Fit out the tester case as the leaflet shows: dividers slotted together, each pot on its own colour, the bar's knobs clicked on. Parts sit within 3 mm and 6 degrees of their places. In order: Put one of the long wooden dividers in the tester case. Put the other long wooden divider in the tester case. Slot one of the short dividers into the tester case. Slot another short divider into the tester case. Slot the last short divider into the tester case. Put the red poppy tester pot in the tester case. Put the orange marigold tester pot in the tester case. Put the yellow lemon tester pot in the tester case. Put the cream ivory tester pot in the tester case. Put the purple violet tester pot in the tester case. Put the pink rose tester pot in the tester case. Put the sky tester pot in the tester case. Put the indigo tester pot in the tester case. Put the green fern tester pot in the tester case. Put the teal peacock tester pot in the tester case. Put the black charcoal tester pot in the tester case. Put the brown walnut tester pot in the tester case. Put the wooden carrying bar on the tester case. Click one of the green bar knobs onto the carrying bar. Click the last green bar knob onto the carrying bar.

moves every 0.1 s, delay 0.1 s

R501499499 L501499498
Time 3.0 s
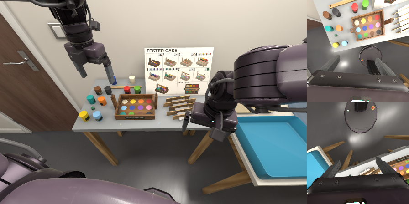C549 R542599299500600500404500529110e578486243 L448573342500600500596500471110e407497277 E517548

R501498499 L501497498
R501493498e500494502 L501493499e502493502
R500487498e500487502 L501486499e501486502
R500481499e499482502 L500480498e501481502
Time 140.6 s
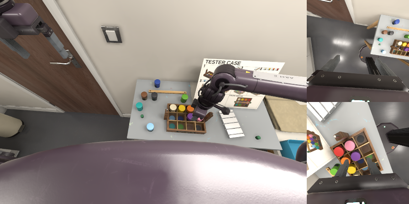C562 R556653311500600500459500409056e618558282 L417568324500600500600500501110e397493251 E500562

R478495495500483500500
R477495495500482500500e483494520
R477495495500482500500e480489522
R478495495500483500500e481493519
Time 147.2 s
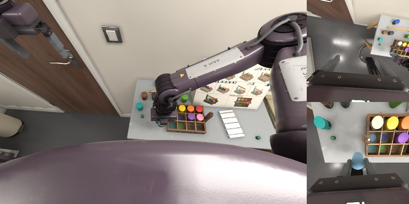C562 R513652300500600500600500505040e576545310 L417568324500600500600500501110e397493250 E500562

R523487503500483500500
R520487506500483500500
R518488509500482500500e515484491
R516489513500482500500
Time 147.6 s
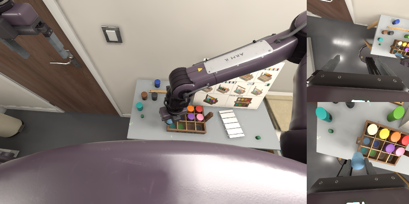C562 R523646302499600500595501532040e585538307 L417568324500600500600500501110e397493251 E500562

R513489516500482500500
R510490519500482499500
R509496520500483499500
R507504518500485500500
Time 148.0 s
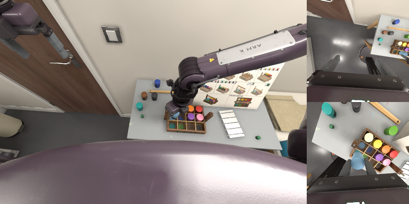C562 R528642309500600500582500557040e590532303 L417568324500600500600500501110e397493251 E500562

R505517514501489501500e500513503
R504534507e500531506
R502538501500499500500e500538506
R501528499e500531503
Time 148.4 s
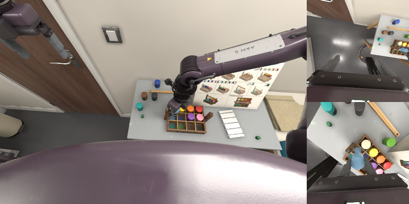C562 R530650316500600500571500570040e591538304 L417568324500600500600500501110e397493251 E500562

R501516499
R501507498
R500501499
hold
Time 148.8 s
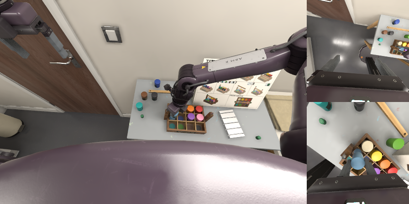C562 R531659316500600500571500570040e590546305 L417568324500600500600500501110e397493250 E500562

hold
hold
R501509498
R500518498
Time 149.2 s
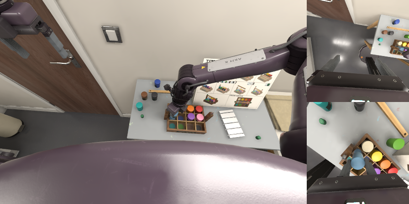C562 R530659316500600500571500570040e590546305 L417568324500600500600500501110e397493250 E500562

R500522498e498519501
R501522499e499523499
R501518499e499518499
R501511499
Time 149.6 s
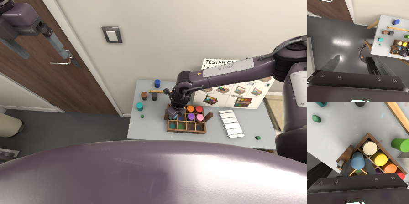C562 R530669315500600500571500570040e589555305 L417568324500600500600500501110e397493250 E500562

R501505499
hold
hold
hold
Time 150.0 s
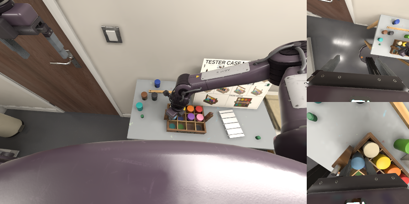C562 R530672316500600500571500570040e589557305 L417568324500600500600500501110e397493250 E500562

R501500499500500500516
hold
hold
hold
hold
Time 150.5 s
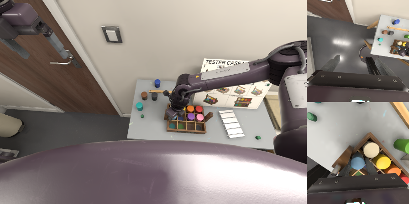C562 R530672316500600500571500570051e589557305 L417568324500600500600500501110e397493250 E500562

hold
R500497499
R500487499
R501474499
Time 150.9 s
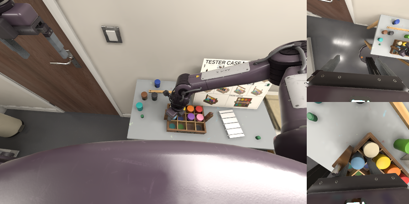C562 R530671315500600500571500570056e589557305 L417568324500600500600500501110e397493250 E500562

R500461499
R499452500
R495453506500502500500
R491460511500504500500
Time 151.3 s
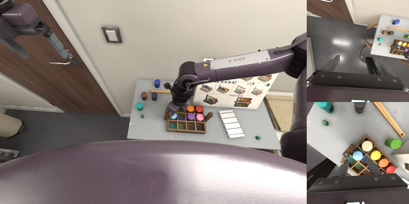C562 R530653316500600500572500570056e593548304 L417568324500600500600500501110e397493250 E500562

R491475510499510501500
R494489506498516502500e497495501
R496495505498518502500e498499501
R495496505498518502500
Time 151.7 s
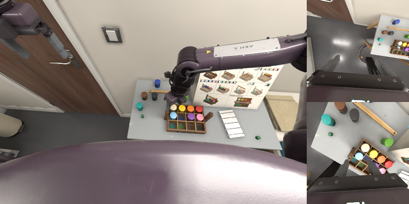C562 R526644320498600499583503556056e593543304 L417568324500600500600500501110e397493250 E500562

R495497505499518502500
R494497506499518502500
R494498506499519503500
R494498507498519503500
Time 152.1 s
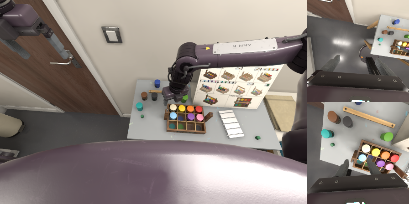C562 R523643324494600498595507530056e592544304 L417568324500600500600500501110e397493250 E500562

R493499508498518502500
R492499508499518502500
R493500508499518502500
R493500509499518502500
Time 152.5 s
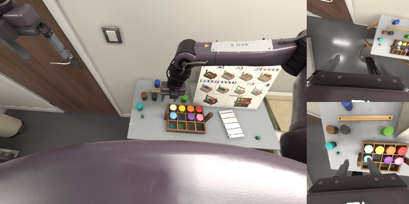C562 R520642327490599497599510501056e592547304 L417568324500600500600500501110e397493250 E500562

R492501509499518502500
R492501510499518503500
R493501510499518503500
R494501510498518502500
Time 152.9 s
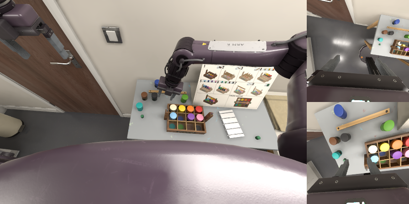C562 R516643332486599499595513473056e590550305 L417568324500600500600500501110e397493250 E500562

R494500510498518502500
R494501510499519502500e494503503
R494501510499519502500
R494500510499518503500
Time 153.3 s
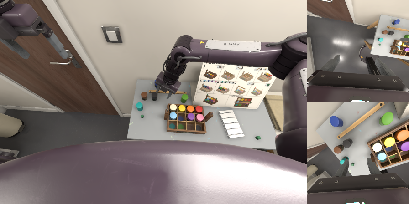C562 R513643337483599501583515447056e589552306 L417568324500600500600500501110e397493250 E500562

R495501510499518503500
R496501511499518502500
R496501511499518502500
R496501511499518502500
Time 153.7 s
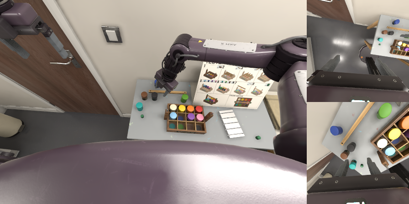C562 R510644342480598504565516425056e587555306 L417568324500600500600500501110e397493250 E500562

R497501511499518502500
R497500511499518503500
R498500511498518503500
R498501512498518502500
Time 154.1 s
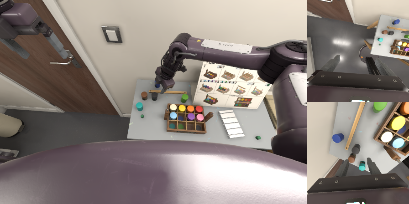C562 R508645348478597508540516410056e586557306 L417568324500600500600500501110e397493250 E500562

R498501512499518502500
R498501511499518502500
R499501512499518502500
R500501512499519502500
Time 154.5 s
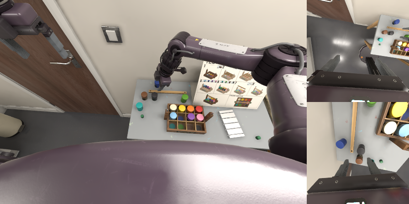C562 R507645354478597511513514402056e584560307 L417568324500600500600500501110e397493250 E500562

R500500512499519502500e493502502
R500500512499518503500
R500501512499518503500
R501501512498518502500
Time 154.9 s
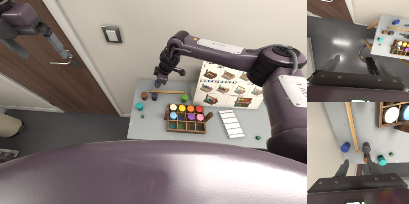C562 R507646360478596516484512402056e582562307 L417568324500600500600500501110e397493250 E500562

R502501512498518502500
R501500513499518502500
R501501512499518502500
R501501512499518502500
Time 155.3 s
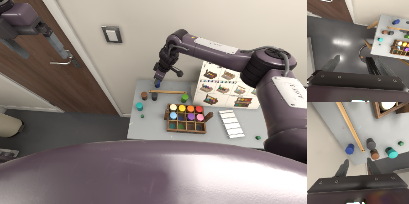C562 R507647366480596519457509410056e578564308 L417568324500600500600500501110e397493250 E500562

R501501512499518502500
R502500512499518502500
R502501511499518503500
R502503510499519503500
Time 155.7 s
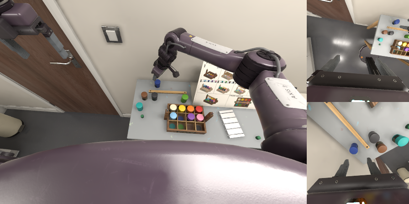C562 R507647372483596522433505426056e574566309 L417568324500600500600500501110e397493250 E500562

R501504509499519502500
R501505508499517502500
R502513509499514502500
R502520510499510501500e480506501
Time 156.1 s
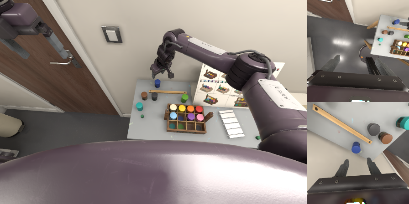C562 R507650377486596524415501447056e570569309 L417568324500600500600500501110e397493250 E500562

R501521506500505500500e483505500
R501517502
R502511499
R501505498
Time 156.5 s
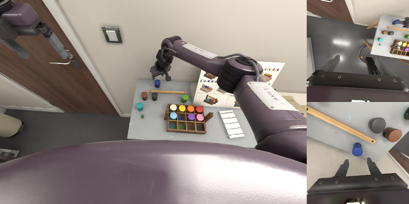C562 R507659379487596524412500453056e564572308 L417568324500600500600500501110e397493250 E500562

hold
hold
hold
R501507498
R502516498500500501500
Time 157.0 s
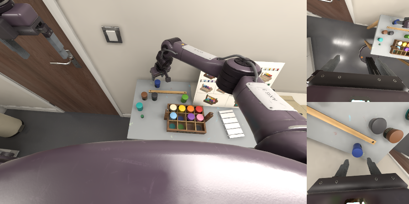C562 R507660379487596525412500453056e564572308 L417568324500600500600500501110e397493250 E500562

R502521498
R502522499
R501518499500500500500
R501513498
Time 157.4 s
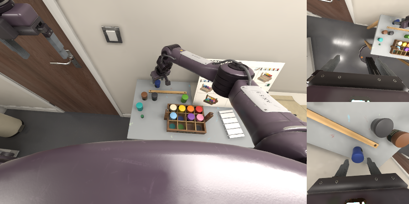C562 R507669379487596524412500453056e561576307 L417568324500600500600500501110e397493250 E500562

R501506498
hold
R502499498
hold
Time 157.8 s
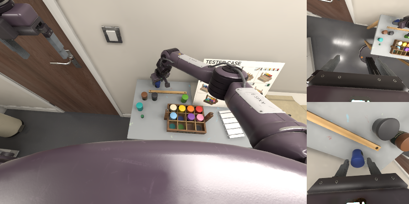C562 R507673379487596524412500453056e559578306 L417568324500600500600500501110e397493250 E500562

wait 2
R501499498500500500460
R501499498500500500460
R501499498500500500460
hold
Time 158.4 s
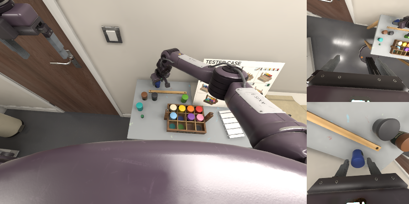C562 R507673379487596524412500453056e559578306 L417568324500600500600500501110e397493250 E500562

hold
R501499498500500500460
R501499498500500500490
R501499498500500500490
R501492498500500501490
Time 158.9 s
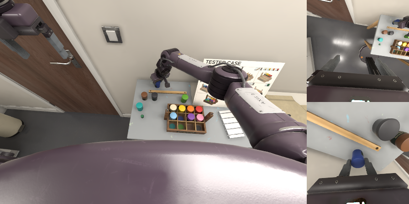C562 R507673379487596524412500453040e558578306 L417568324500600500600500501110e397493250 E500562

R502481498
R506471491500499500500
R512465478500498500500
R519470466500497500500e547489495
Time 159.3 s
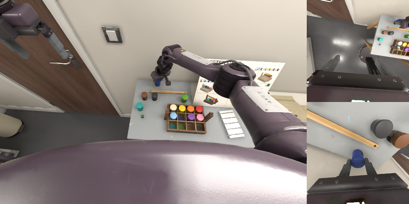C562 R508666377486596524412500452040e565576307 L418568324500600500600500501110e398493250 E500562

R524480458500496500500
R526487453500495500500
R526489452499495500500
R526490453499495500500
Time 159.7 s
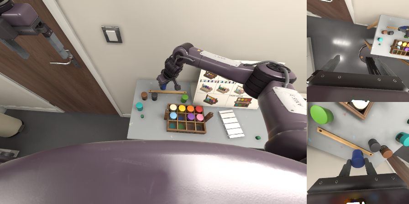C562 R517656361485596524415500447040e587573302 L417568324500600500600500501110e397493250 E500562

R526490453499495500500
R525490452499495500500e536492475
R525490453500495500500e534491473
R526490453500495500500e533490470
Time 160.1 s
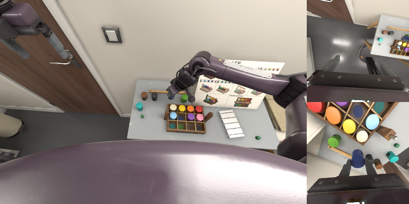C562 R529651340484596522419500441040e605571291 L417568324500600500600500501110e397493250 E500562

R526490452499495500500e531489468
R523499456499496500500
R519516464499496500500
R512524477
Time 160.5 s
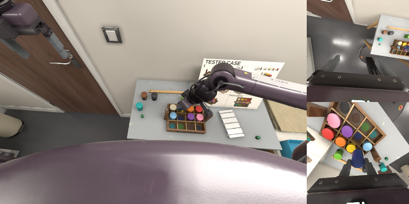C562 R540648321482596521424500436040e619566277 L417568324500600500600500501110e397493251 E500562

R505522490
R501515498
R500508500
hold
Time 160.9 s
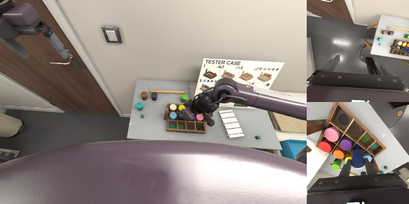C562 R543658315482596520425500434040e621568272 L417568324500600500600500501110e397493251 E500562

R500500498
hold
hold
hold
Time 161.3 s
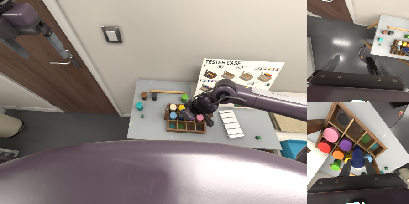C562 R543658315482596520425500434040e621569272 L417568324500600500600500501110e397493251 E500562

hold
hold
R499499499
hold
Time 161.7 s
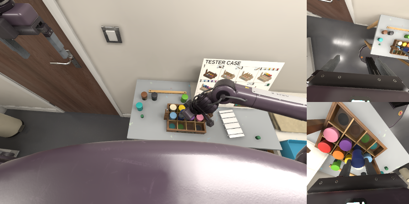C562 R543658315482596520425500434040e621569272 L417568324500600500600500501110e397493251 E500562

hold
hold
R501509500
R501518500501499500500
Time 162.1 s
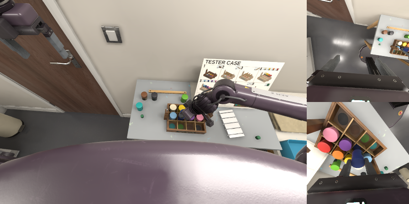C562 R543659315482596521425500434040e621569272 L417568324500600500600500501110e397493251 E500562

R501522499
R500522499
R500517499
R500511499
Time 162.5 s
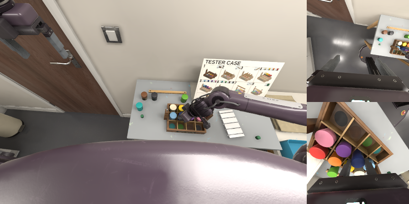C562 R543669315481596521426500433040e620573272 L417568324500600500600500501110e397493251 E500562

R500505499
hold
hold
R500500499500500500516
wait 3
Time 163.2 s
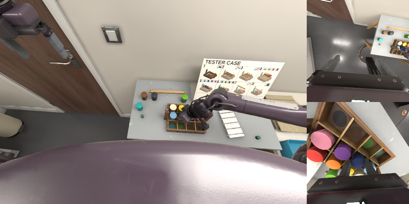C562 R543671316482596521426500433040e619574272 L417568324500600500600500501110e397493251 E500562

hold
hold
R500493499
R500481499e502491502
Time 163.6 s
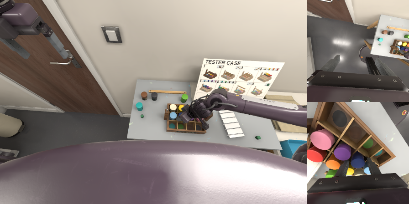C562 R543671316482596521426500433056e619574272 L417568324500600500600500501110e397493251 E500562

R501471503499499500500e502486505
R503465510499497498500
R506467519498493496500
R508478527495489494500
